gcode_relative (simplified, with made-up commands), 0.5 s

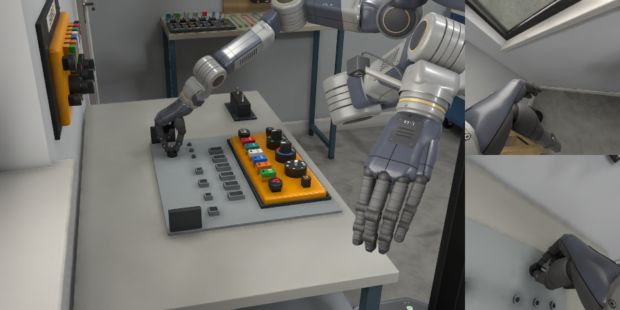R 678 -293 35, 0 0 -100, 98 -20 0, 4, tips 15 32 125, 16 57 127, 7 44 74, -10 40 66, -21 39 60. L 472 505 282, 0 0 -100, -73 -68 0, 96, tips 15 12 123, 21 -106 124, 4 -106 125, -13 -107 122, -28 -104 102. Base. Camera 785 1051 673, -18 -88 -45, -98 21 -1

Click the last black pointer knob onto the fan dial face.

T1 G91 G1 X-1.3 Y1.3 Z14.0 A0.0 B0.0 C0.5 S0.0
T1 M100 (thumb) 1.8 16.1 -3.9
T1 M100 (index) 2.4 -11.6 -6.9
T1 M100 (middle) 0.0 0.0 -4.4
T1 M100 (ring) 0.1 -0.1 -4.1
T1 M100 (little) 0.7 0.1 -3.9
